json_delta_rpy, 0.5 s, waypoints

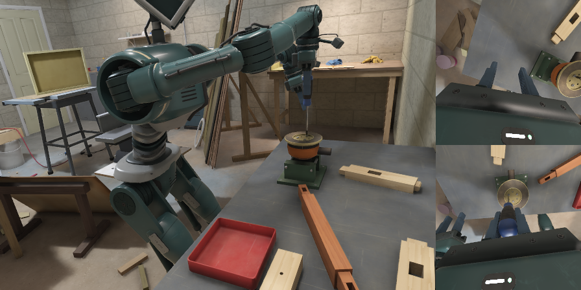R 463 97 1054, 0 1 -100, -7 -100 -1, 28. L 456 300 958, 31 0 -95, -3 -100 -1, 46. Base. Camera 464 -837 1227, -30 89 -34, 95 28 -10

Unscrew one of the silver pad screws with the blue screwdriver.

{"right": {"position": {"x": 0.0, "y": -2.4, "z": 0.7}, "rotation": {"roll": -0.1, "pitch": 0.2, "yaw": -65.0}, "grip": 0.00}, "left": {"position": {"x": -0.1, "y": 0.0, "z": 0.0}}, "base": {"forward": -0.1, "left": 0.0, "turn_left": 0.0}}
